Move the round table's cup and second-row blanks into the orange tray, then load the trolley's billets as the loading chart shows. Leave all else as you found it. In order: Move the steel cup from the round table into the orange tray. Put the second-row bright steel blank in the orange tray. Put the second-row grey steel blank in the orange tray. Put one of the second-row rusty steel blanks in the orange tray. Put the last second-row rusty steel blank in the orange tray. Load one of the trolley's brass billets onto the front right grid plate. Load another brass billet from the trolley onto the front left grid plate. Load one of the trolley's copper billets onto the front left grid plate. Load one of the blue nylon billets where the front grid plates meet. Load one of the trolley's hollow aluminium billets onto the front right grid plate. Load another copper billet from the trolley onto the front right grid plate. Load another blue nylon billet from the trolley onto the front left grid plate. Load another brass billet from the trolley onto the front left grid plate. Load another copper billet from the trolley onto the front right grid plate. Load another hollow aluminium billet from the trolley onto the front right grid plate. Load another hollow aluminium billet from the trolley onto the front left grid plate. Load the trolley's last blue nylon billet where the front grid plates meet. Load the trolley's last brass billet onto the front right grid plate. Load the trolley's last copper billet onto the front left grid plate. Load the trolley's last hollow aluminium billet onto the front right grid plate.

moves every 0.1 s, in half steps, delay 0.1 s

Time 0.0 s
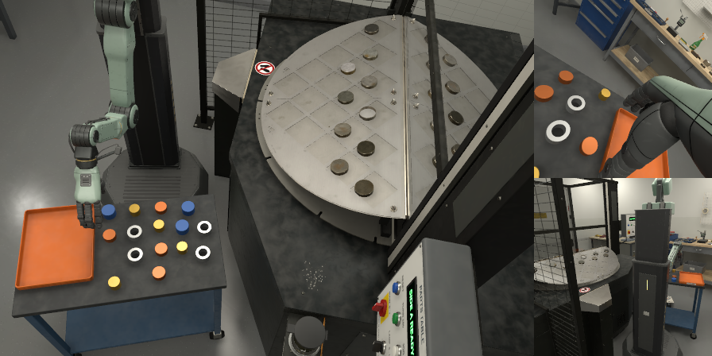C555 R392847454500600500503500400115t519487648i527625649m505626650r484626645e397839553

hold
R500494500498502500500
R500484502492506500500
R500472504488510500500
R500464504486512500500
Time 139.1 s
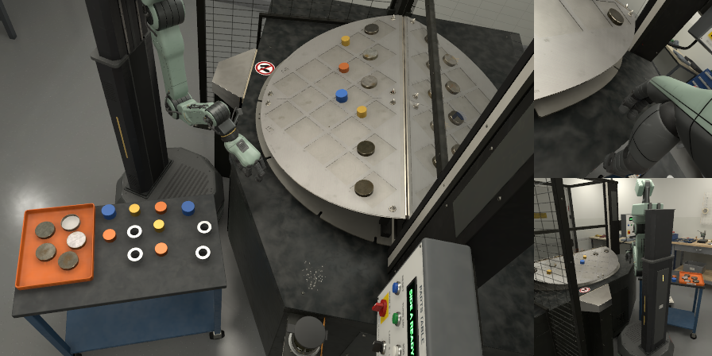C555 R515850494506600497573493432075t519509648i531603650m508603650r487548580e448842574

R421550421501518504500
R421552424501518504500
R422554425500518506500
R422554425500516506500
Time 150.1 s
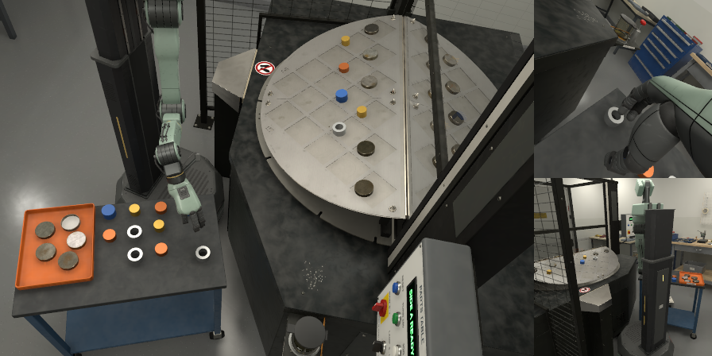C555 R465866454504600498540497409069t519512648i531600650m508600650r487549579e442840561

R401534432503520506500
R406532435501518504500
R426524449501514504500
R447516465500510506500
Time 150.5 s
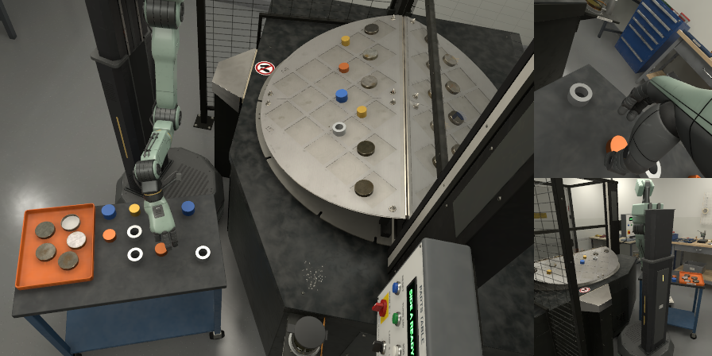C555 R444873439501600501528500404069t519512648i531600650m508600650r487549579e438837550

R473508481499506504500
R492504494
hold
R500500500
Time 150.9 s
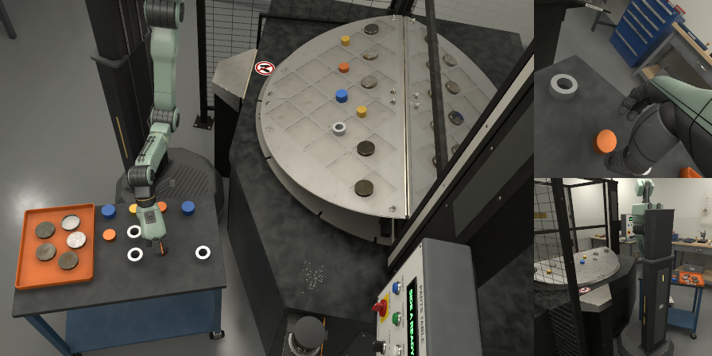C555 R442874438500600500526500403069t519512648i531600650m508600650r487549579e438837549

R500502500t500502500i500499500m500498500
R500518500t500506500i500495500m500495500
R499536499
R499546499t500505500i500495500m500495500
R499546499t500504500i500495500m500495500
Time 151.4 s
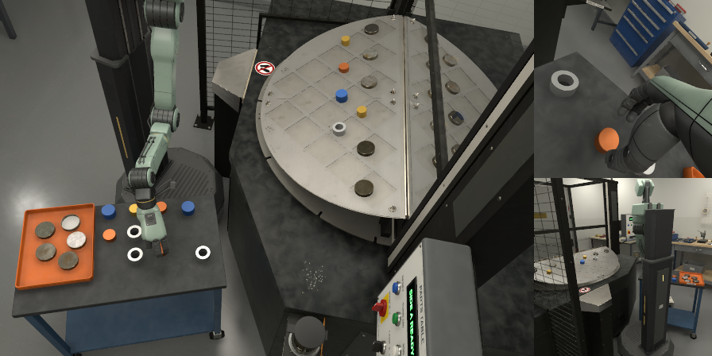C555 R441879438500600500526500403059t519517648i531595650m508595650r487549579e438837550

R499544499t500504500i500495500m500495500
R500538500i500494500m500495500
R499528501t500504500i500494500m500495500
R499518501i500494500m500495500
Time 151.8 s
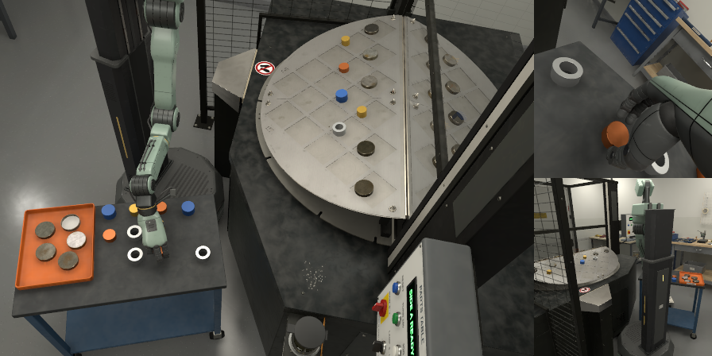C555 R441889437500600501526501403049t519521648i531589650m508589650r487549579e438837550

R500510500t500504500i500494500m500495500
Rt500504500i500494500m500495500
Rt500504500i500499499m501500500
Rt501506499i499495499m500497499
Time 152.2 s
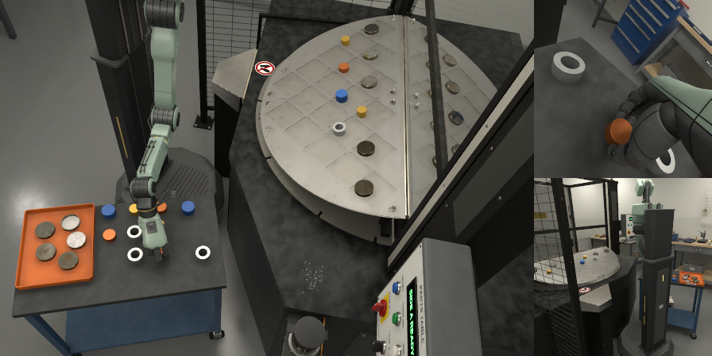C555 R441890437500600500526500403041t519524649i531584650m508585650r487549579e438837551

Rt502521496i498489497m500491497r500500497
Rt503533490i498481495m499484494
Rt504536488i498480494m499483493r500500496
Rt504537488i498479494m499482493r500500497
Rr500500497
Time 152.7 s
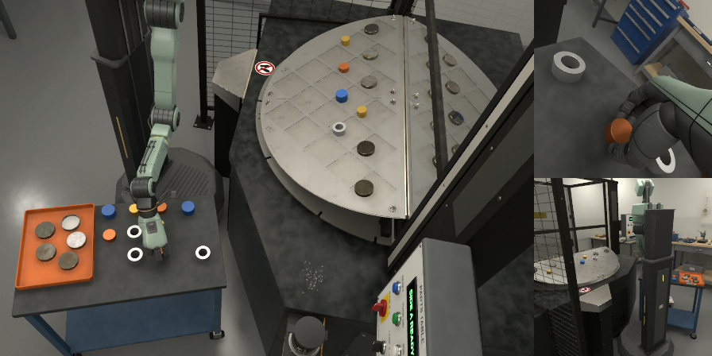C555 R441891437500600500526500403037t519527648i531583650m508583649r487549576e438837551

Rr500500497
R500494500r500501497
R500478500
R501454501r500501497
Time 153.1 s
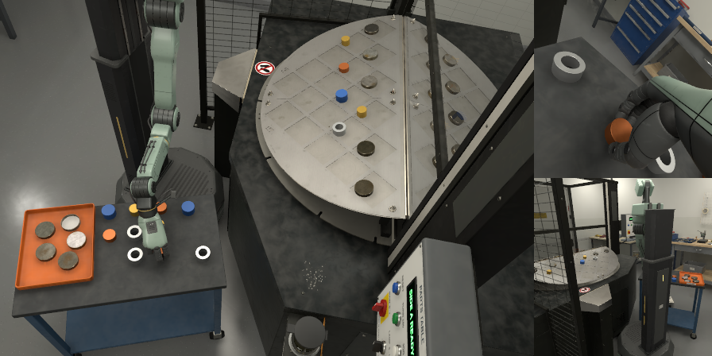C555 R441890438500600500526500403037t519527648i532583650m508583649r487549572e438837551

R508424503
R520406509499498499500r500501497
R549418519499492499500
R579444532499486496500
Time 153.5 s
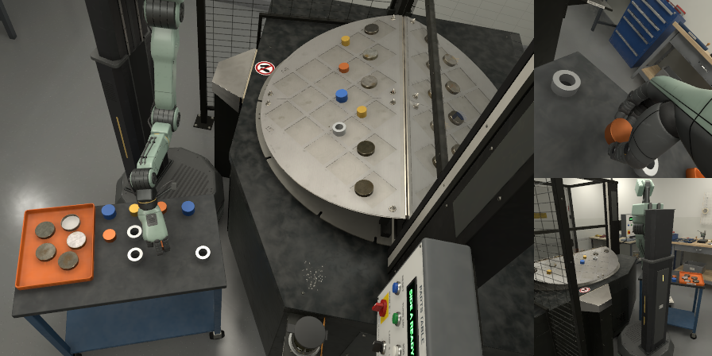C555 R444873439500600499527499404037t519527648i532583650m508583649r487550569e439837551

R594460540499484496500r500501499
R598464541499484496500
R598466541499484496500
R597466540497482494500
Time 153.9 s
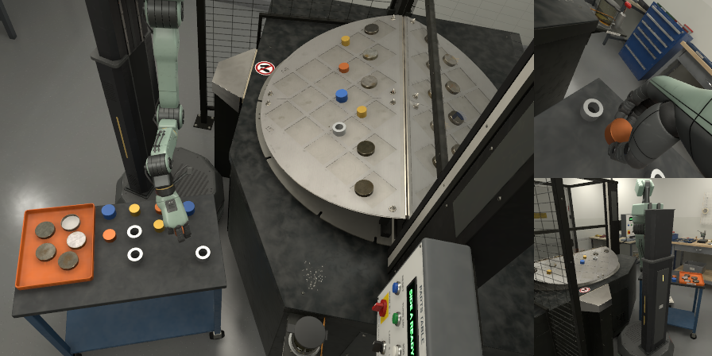C555 R465865447503600497538497408037t519527648i532583650m508583649r487551568e444839556

R597466540497482494500
R597466540499484496500
R598466541499484496500
R598466541499484493500
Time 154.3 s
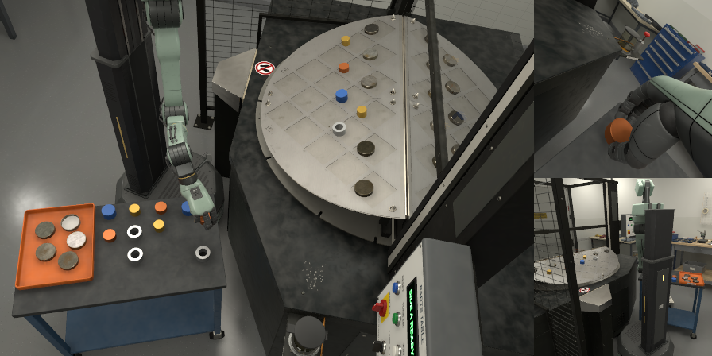C555 R487858456506600496549494413037t519527648i532583650m508583649r487552567e448840558

R597466540499484493500
R596464538497482494500
R596462538497482494500
R594462540497484494500
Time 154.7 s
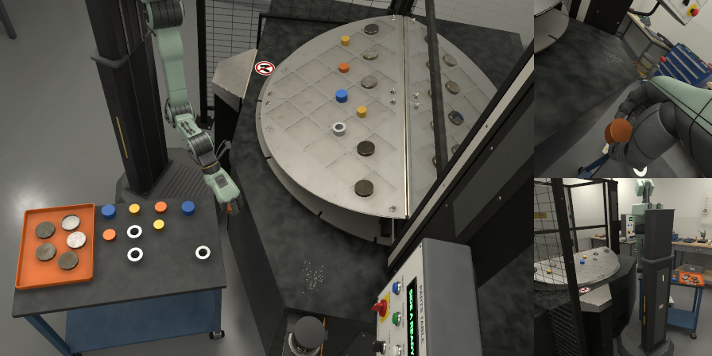C555 R511850466510599495561490422037t519527648i532583650m508583649r487552567e453839558

R594458540497484494500
R593456538497484494500
R593454538499484496500
R591454537499484496500
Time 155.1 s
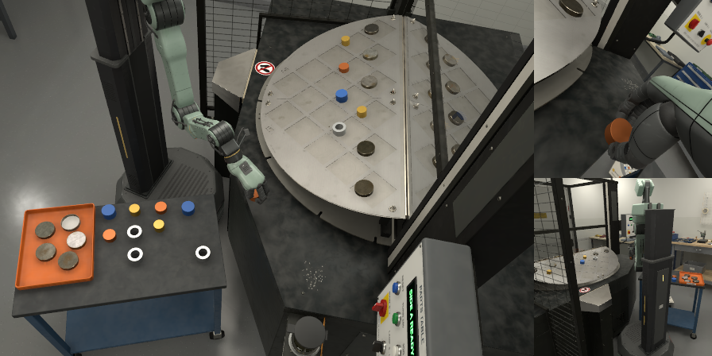C555 R529842473513599494569486429037t519527648i532583650m508583649r487552567e461837555

R591452537497484494500
R593454538497484494500
R593456538497484494500
R594460540497484494500
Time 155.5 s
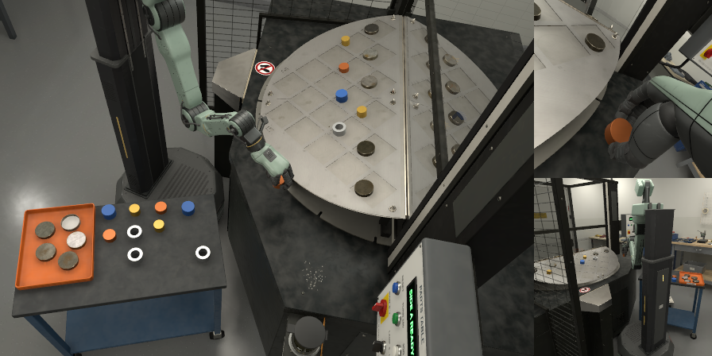C555 R550832482517598494576483438037t519527648i532583650m508583649r487552567e471833551

R594468540499484496500
R597472540497484494500
R598476541497484494500
R598480541497484494500
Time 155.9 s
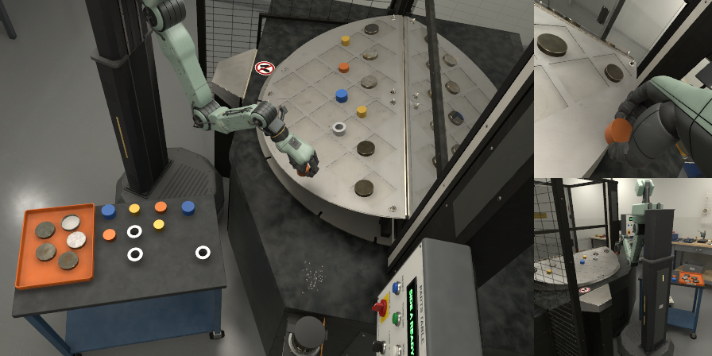C555 R575825492521598494584479449037t519527648i532582650m508583649r487552567e483828550

R598482541497484494500
R596488538497484494500
R579516527497488494500
R556546515499492496500
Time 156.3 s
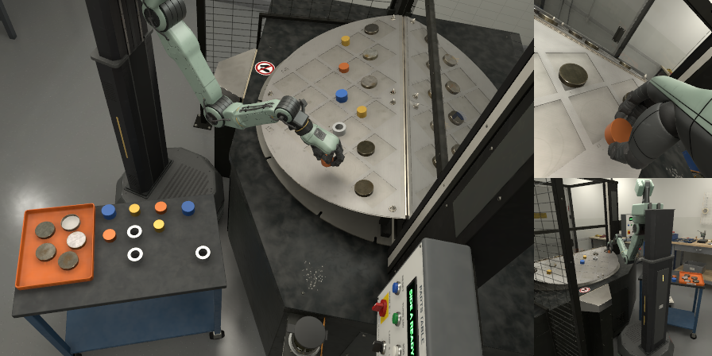C555 R594824499524597495588476459037t519527648i532582650m508583649r487552567e493823551

R532554505
R513544499
R497530497
R489518500
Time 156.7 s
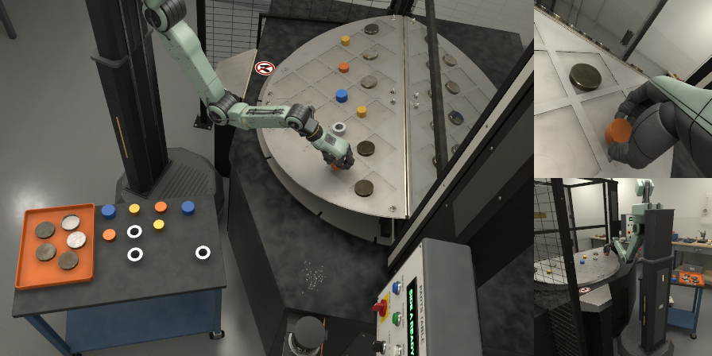C555 R600835500525597496589476461037t519526648i532582650m508583649r487552567e492824552

R486510503499500499500
R486504503
hold
hold
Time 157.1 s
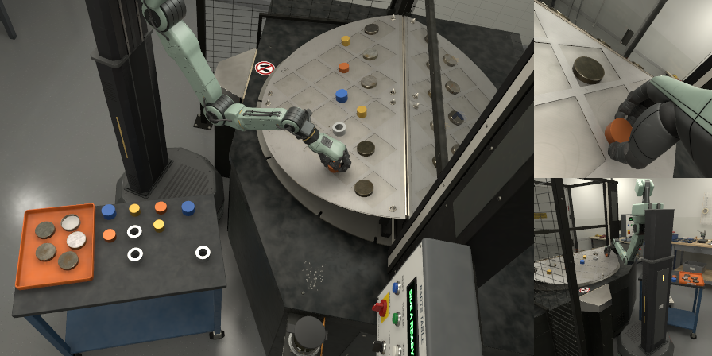C555 R598836501526597495588474461037t520527648i532583650m508583649r487552567e489826553

R494500500
hold
R496502501t503528492i497484496m500487496
R497502500t501510498i499494499m500495499
R500502500t500499500i501500500m499500500
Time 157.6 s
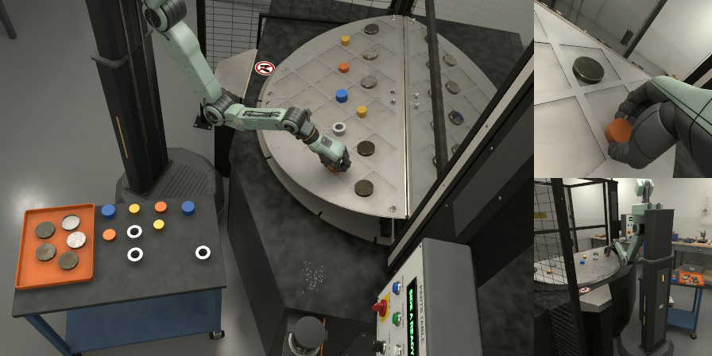C555 R598836501526596495588474461038t520527648i531584650m508584650r487552567e489826553

Ri501500500m500500499
Ri500501500m500501500
Rt500499500m500501500
R497498500t500497500i499503500m500502500
R493480501t500494500i499507499m500507499r500499503
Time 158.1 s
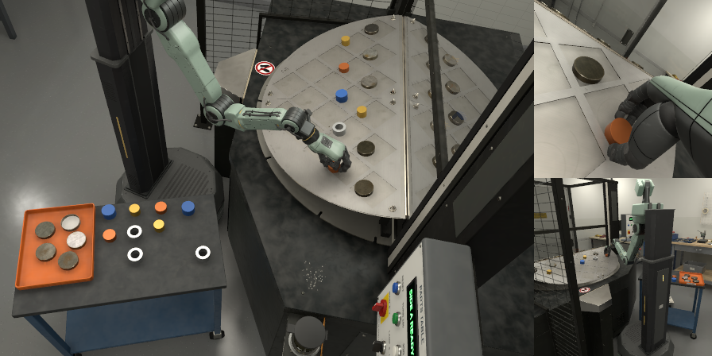C555 R598836501525597495589475461042t520524648i532586651m508586650r487552567e490825553

R484458501t500492500i499511499m500510500r500499506
R466434502500502500500t500491500i499511499m500511500r500499506
R445428501501504501500t500491500i500510500m500511500r500499507
R415462493503510503500i500505500m501506500r500499506
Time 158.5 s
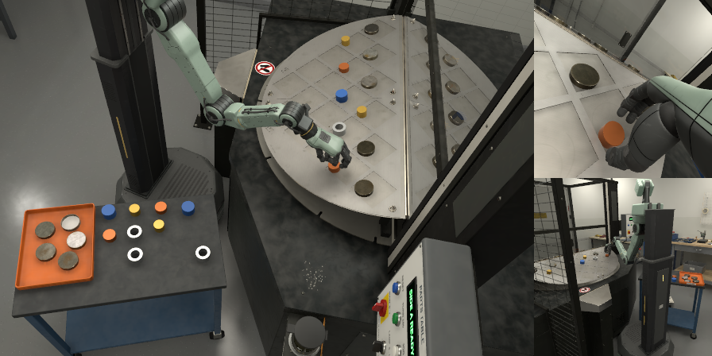C555 R593826501526597495588475460063t519515648i531597650m508597650r487550573e489825552

R394506486504516507500r500498505
R386530483506518509500t500499500r500499503
R384532481504518507500
R387536481504518507500
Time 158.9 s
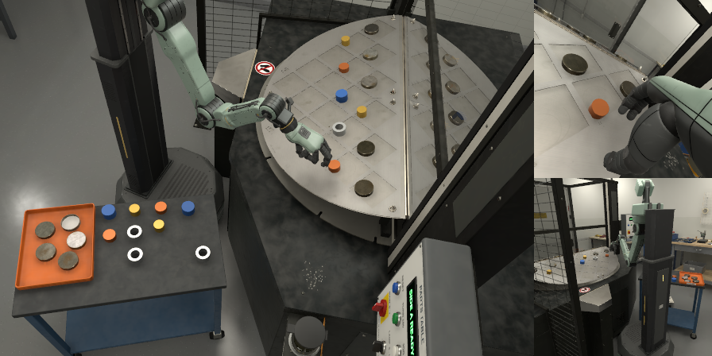C555 R570826498522597495584479449071t519511648i531601650m509601650r487548579e476833555

R387540481506518509500
R389544480504516510500
R390548481503516509500
R391552480504518507500
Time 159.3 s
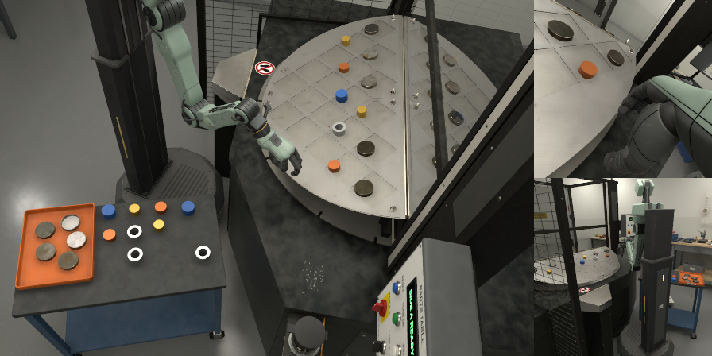C555 R545835494516598495577484439071t519511648i531601650m509601650r487548580e462839562

R393556479504518507500
R394556480503516509500
R394556480503516509500
R394556480504518507500
